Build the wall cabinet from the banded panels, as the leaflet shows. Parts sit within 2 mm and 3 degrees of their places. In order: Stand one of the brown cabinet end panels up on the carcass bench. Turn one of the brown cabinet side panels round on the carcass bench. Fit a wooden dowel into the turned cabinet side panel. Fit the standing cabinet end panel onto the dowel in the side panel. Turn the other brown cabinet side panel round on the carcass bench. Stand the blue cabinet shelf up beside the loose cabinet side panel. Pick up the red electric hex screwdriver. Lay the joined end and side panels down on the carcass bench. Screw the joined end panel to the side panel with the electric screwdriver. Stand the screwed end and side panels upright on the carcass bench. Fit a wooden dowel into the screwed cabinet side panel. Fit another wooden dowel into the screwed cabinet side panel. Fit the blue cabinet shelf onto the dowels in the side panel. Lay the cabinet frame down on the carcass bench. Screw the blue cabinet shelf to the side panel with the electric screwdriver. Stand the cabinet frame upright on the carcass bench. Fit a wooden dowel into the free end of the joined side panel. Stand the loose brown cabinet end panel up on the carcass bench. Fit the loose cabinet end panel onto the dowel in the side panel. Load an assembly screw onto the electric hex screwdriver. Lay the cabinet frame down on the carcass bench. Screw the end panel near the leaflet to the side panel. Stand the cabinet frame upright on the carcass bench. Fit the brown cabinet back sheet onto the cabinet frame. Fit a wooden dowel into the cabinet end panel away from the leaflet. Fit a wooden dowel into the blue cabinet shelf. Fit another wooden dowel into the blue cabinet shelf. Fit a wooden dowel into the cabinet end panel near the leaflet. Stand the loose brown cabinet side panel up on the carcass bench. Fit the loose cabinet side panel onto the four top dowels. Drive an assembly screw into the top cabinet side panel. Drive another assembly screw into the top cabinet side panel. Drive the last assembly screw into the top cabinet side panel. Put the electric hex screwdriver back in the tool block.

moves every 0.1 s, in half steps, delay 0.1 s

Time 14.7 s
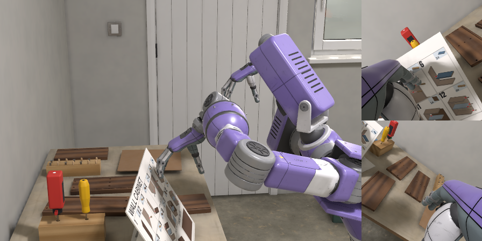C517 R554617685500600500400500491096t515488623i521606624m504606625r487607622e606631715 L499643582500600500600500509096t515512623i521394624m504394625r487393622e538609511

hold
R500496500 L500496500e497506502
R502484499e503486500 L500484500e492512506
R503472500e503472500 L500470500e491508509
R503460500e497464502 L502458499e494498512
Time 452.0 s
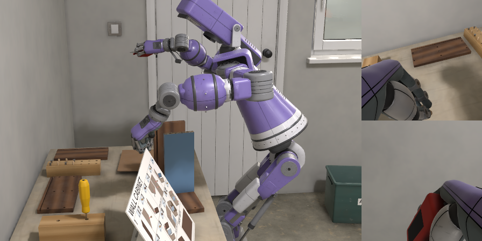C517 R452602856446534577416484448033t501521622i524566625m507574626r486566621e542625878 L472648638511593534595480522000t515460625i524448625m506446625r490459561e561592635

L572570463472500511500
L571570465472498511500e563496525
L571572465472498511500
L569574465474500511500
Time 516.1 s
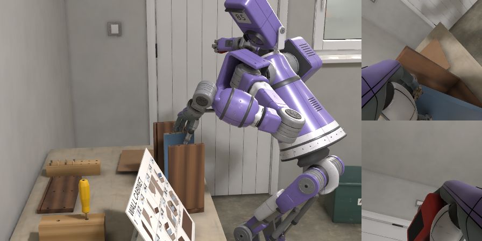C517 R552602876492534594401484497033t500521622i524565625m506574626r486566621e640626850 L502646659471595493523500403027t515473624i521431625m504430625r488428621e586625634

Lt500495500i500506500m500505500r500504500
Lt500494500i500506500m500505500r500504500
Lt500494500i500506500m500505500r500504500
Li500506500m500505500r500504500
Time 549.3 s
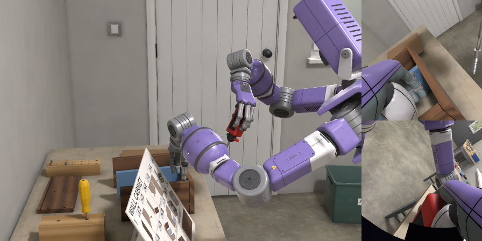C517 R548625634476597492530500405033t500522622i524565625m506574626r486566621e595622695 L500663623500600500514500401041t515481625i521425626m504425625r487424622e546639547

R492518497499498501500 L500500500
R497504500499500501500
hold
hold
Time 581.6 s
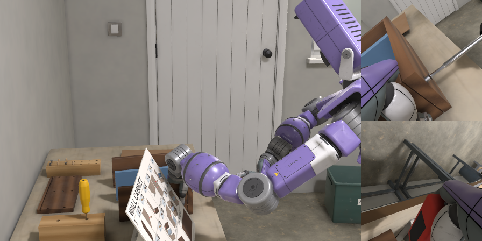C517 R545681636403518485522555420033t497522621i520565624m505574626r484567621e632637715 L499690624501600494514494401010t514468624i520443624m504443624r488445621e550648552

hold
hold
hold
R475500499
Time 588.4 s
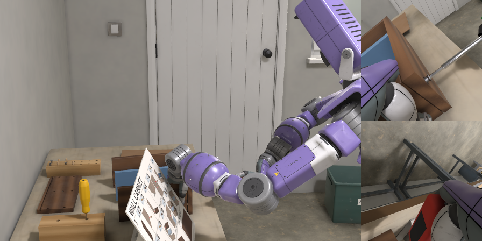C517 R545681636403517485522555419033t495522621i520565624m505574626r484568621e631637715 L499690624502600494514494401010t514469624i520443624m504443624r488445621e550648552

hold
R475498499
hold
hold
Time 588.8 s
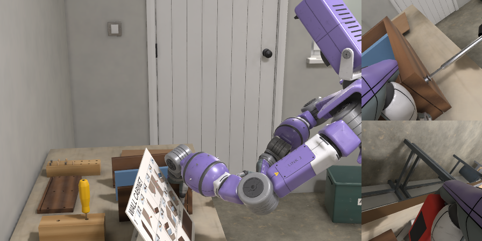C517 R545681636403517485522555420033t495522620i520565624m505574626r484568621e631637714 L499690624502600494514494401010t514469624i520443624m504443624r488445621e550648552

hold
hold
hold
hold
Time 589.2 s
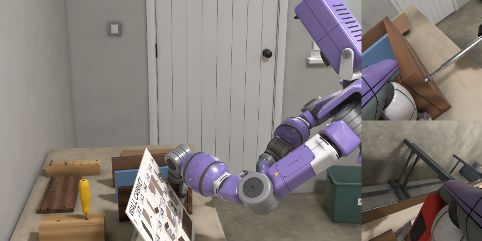C517 R544681636403518485522555420033t495522620i520565624m505574626r484568621e631637714 L499690624502600494514494401010t514469624i520443624m504443624r488445621e550648552

hold
hold
R475500499
hold
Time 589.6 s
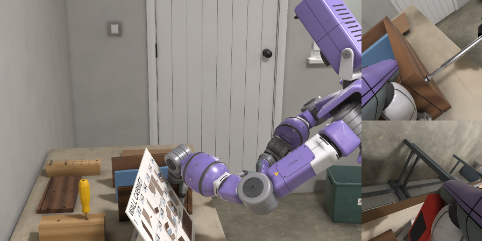C517 R544681636403518485522555420033t496522621i520565624m505574626r484568621e631637714 L498690624502600494514494401010t514469624i520443624m504443624r488445621e550648552

hold
hold
hold
hold
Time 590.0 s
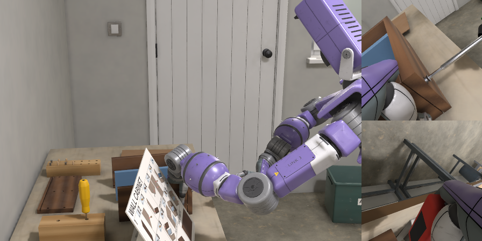C517 R544681635403518485522555419033t496522621i520565624m505574626r484567621e631637714 L498690624502600494514494401010t514469624i520443624m504443624r488445621e550648552

hold
hold
hold
hold
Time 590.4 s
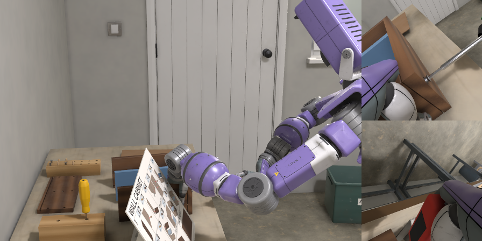C517 R544681635403518485522555419033t496522621i520565624m505574626r484567621e631637714 L498690624502600494514494401010t514469624i520443624m504443624r488445621e550648552

hold
hold
hold
hold
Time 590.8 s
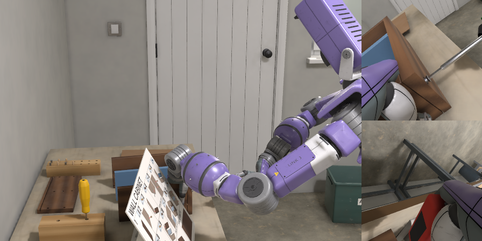C517 R544681636403518485522555419033t496522621i520565624m505574626r484568621e631637714 L498690624502600494514494401010t514469624i520443624m504443624r488445621e550648552

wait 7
R473502500
hold
R475500499
hold
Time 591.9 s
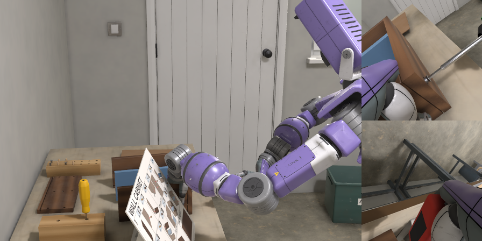C517 R544681636403518485522555420033t495522620i520565624m505574626r484568621e631637714 L498690624502600494514494401010t514469624i520443624m504443624r488445621e550648552

L513540496
hold
hold
hold
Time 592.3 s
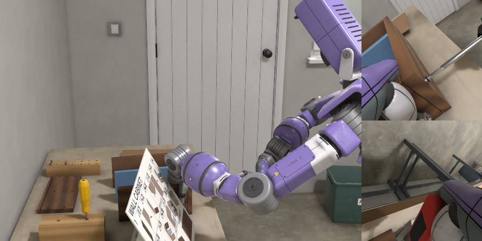C517 R544681636403518485523555420033t496522621i520565624m505574626r484568621e631637714 L498690624502600494514494401010t514469624i520443624m504444624r488445621e550648552

hold
hold
hold
hold
R475500499
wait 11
R473500497
hold
R475498499
hold
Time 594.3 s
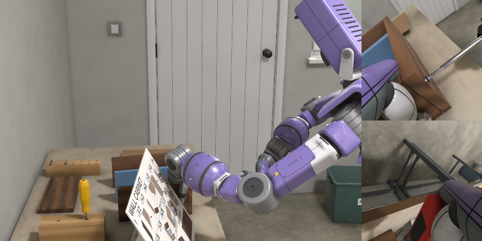C517 R544681636403517485523555420033t495522620i520565624m505574626r484568621e631637714 L498690624502600494514494401010t514469624i520443624m504444624r488445621e550648552

hold
R476500498
hold
hold
R480498499506500497500
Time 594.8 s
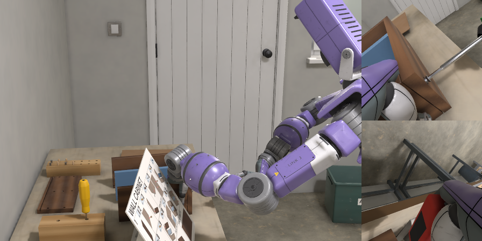C517 R544681636403518485523555420033t496522621i520565624m505574626r484568621e631637714 L498690624502600494514494401010t514469624i520443624m504444624r488445621e550648552

R487498501517498498500
R496498501523498498500
R504498502524496500500
R515500502514496498500
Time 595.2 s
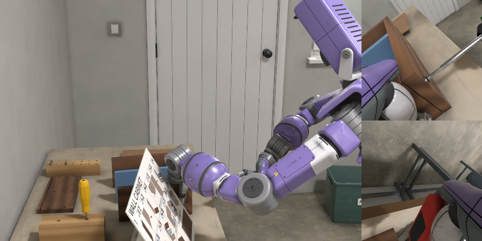C517 R544680636403517486522565427033t497521621i520565624m505574626r484567622e629635715 L498690624502600494514494401010t514469624i520443624m504444624r488445621e550648552

R527504505
R529502506r503494498 L513540496497502500500
R524498505t516550477i500472488m500481493r503496499
R514500503 L513538496
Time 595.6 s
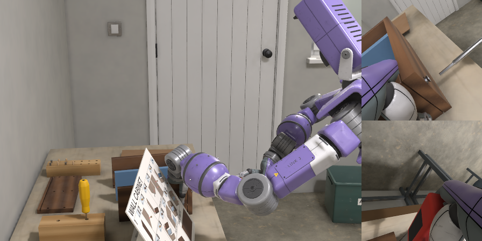C517 R549680637403519486523569432035t502520622i520567625m504573626r485565621e632634716 L498691624501600494514494401010t514469624i520443624m504444624r488445621e550648552

hold
Rt514550477
hold
L500502500500500500500t503480494i500510497m501504499r500502499
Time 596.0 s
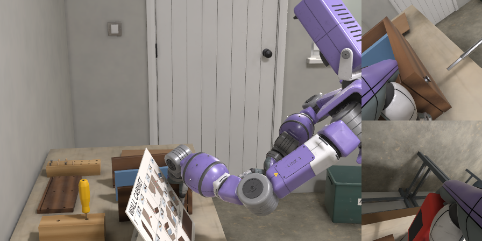C517 R551681637403519485524569432035t501521622i519567625m504573626r484566621e633634717 L498691624501600494514494401010t514469624i520443624m504444624r488445621e551648552

L503510497499500499500t501493498i500503499m500502499r500501500
Rt514550478r504495499 L509518498499500501500t500501500i500500499m500500499r500500499
L509512495t500501500i500499500m500499500r500499500
L503504494t500502500i500499500m500498500r500498500
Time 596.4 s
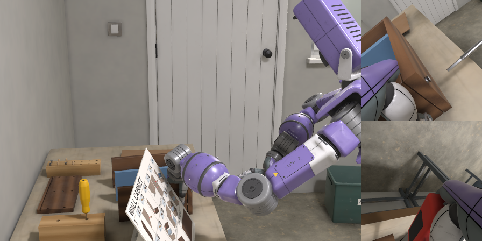C517 R551680637403519485524569432035t500521622i519567625m504573626r484566621e633634717 L499690624502600494514494401013t514470624i520442625m504443624r488444621e550648552

Rt513550478 L502502496497500500500t500502500i500498500m500498500r500497500
Lt500505500i500495500m500493500r500493500
Lt500509500i500489500m500487500r500488500
L500504497t501509500m500490501r500489500
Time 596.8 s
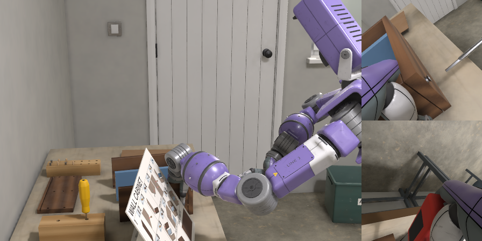C517 R551681637403519485524569432034t500521622i519567625m504574626r484566622e633634717 L499690623502600492514492401020t514473624i520438625m504439625r488440621e550647551

Rt512549478m501481493r504494498 Lt501507500
Lr500497500
Rr504492498 Lt501500500
Lt500497500i501500500
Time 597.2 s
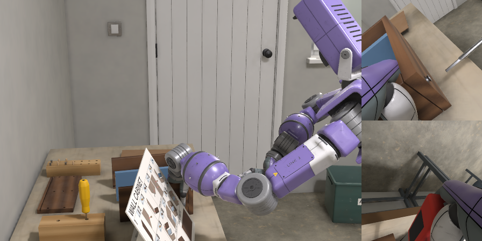C517 R551681637403519485524569432034t498521621i519566625m505573626r484567621e633634717 L499690623502600492514492401038t515482624i520429625m504429625r488429621e550647551

hold
Lt500497500
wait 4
Rt513548479
hold
Lt499499501
hold
hold
hold
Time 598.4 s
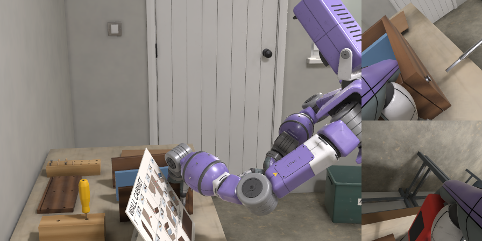C517 R551681637403519485524569432034t498521621i519566625m505573626r484567621e633634717 L499690623502600492514492401034t515478625i521429625m504429625r487429621e550647551

hold
Lt500500499
Rt512548479
hold
hold
Lt501501500
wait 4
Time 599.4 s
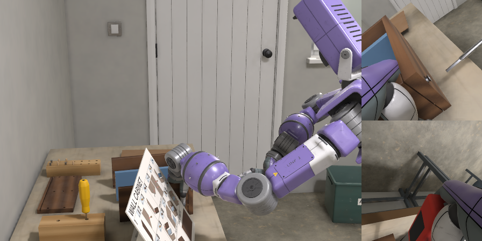C517 R551681637403519485524569432033t497521621i519566625m505573626r484567621e633634717 L499690623502600492514492401035t515479624i521429625m504429625r487429621e550647551

hold
hold
hold
hold
Lt499500500
hold
hold
hold
hold
hold
hold
hold
Lt501500500
hold
hold
Lt500499500
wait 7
Lt499501501
hold
hold
R499496499496502498500 L500506497
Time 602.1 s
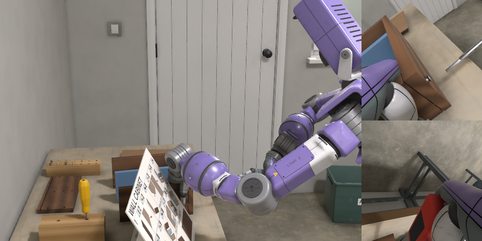C517 R551681637403519485524569432033t497521621i519566625m505573626r484567621e633634717 L499690623502600492514492401035t515479625i521429625m504429625r487429621e550647551

R497494494486506497500 L500510497t500499500
R495492488478508493500 Lt500499499
R493492487476508492500 L501510499
R491494490480506493500
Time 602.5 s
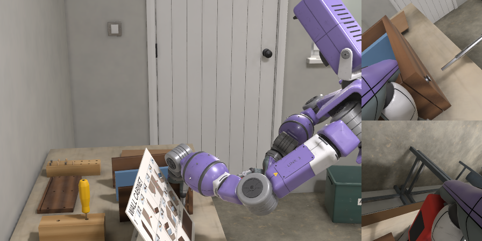C517 R550679636403521487523559423033t497521621i519566625m505573626r484567621e634635716 L499690623502600492514492401035t515478625i521429625m504429625r487429621e550647551

R486494494489502497500
R489498497 Lt501500500
hold
hold
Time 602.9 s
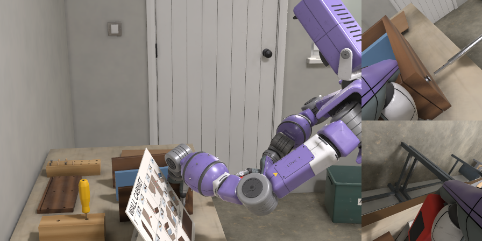C517 R548679635403523488523553419033t497521621i519566625m505573626r484567621e632636715 L499690623502600492514492401035t515478624i521429625m504429625r487429621e550647552

Rt512548479m499482494
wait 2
R501498499
hold
R501498499
Lt499500500
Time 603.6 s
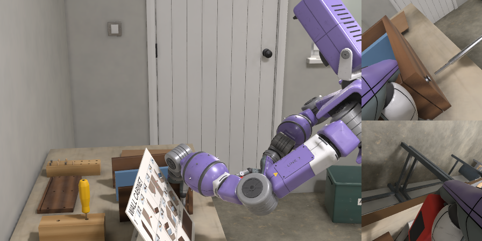C517 R548679634403523487523553419033t496522621i519566625m504574626r484567622e632636715 L499690623502600492514492401035t515478624i521429625m504429625r487429621e550648552

hold
Li500502501m500504500r500502500
Li500504500m500505500r500504500
Li500505500m500506500
Li500506500m500506500r500504500
Lm500506500r500504500
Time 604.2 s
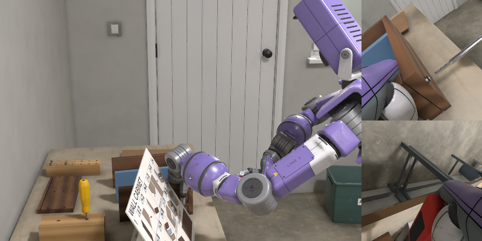C517 R548679634403523487523553419033t496522621i519566625m504574626r484567622e633636715 L499690623502600492514492401030t515478624i521432625m504434626r488432621e550648552

Li500505500m500506500r500504500
Li500506500m500506500r500504500
Li500506500m500506500r500504500
Li500506500m500501499r500504500
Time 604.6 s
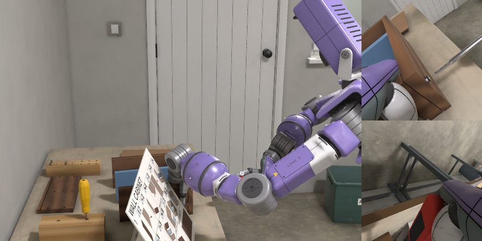C517 R548679634403523487523553419033t496522621i519566625m504574626r484567622e633636715 L499690623502600492514492401024t515478624i521439626m504441626r488437621e550648552

Lt501492499i499504499m501503499r500507500
Lt502481496i499509496m501506497r500508500
L502510496t503473492i499514494m501509496
Lt502479493i499516493m500510495r501504498
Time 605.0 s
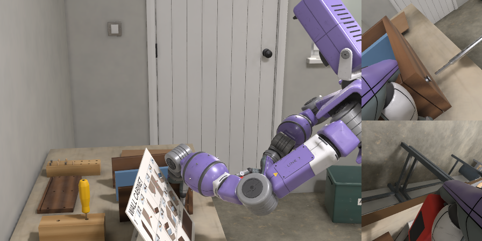C517 R548679635403523487523553419033t496522621i519566625m504574626r484567622e633636715 L499690624502600493514493401014t515471623i521442626m504442626r487444622e550648552

Lt501479493i499518493m500513495r501506498
hold
Lm501512495r500504498
Lt501478492r501505498
hold
L502516493
L502522493
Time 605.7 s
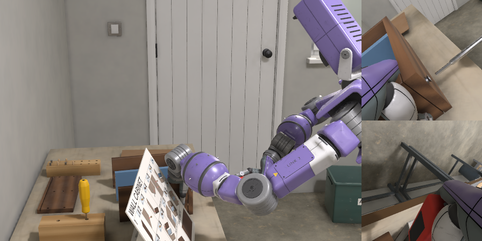C517 R548679635403523487523553419033t496522621i519566625m504574626r484567622e633636715 L499690624502600494514493401010t516469623i522444625m504445626r488446622e550648552

L502526493
L503530492t502476491i498515493m501509495r500503499
L503532492
L503534492
L503534492
hold
